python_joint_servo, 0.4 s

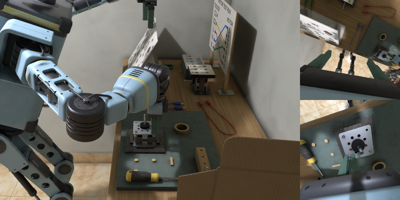R joints 92 64 -72 115 81 -92 -119, 442 -325 98, 1 1 -100, 20 98 1, 8. L joints 129 13 -71 80 -78 114 -108, 482 46 376, 0 0 -100, 0 -100 0, 110. Torso joints 437. Base. Camera 232 -1248 734, 18 86 -48, 98 -19 3
right.servo_j([1.600, 1.120, -1.259, 2.004, 1.412, -1.602, -2.080])
right.gripper.move(0.008)
left.servo_j([2.250, 0.234, -1.238, 1.404, -1.353, 1.995, -1.879])
left.gripper.move(0.110)
torso.move(0.437)
base.move(0.000, 0.000, 0.000)

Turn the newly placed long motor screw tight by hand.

right.servo_j([1.578, 1.114, -1.237, 2.001, 1.405, -1.613, -1.183])
right.gripper.move(0.000)
left.servo_j([2.247, 0.234, -1.239, 1.405, -1.354, 1.993, -1.879])
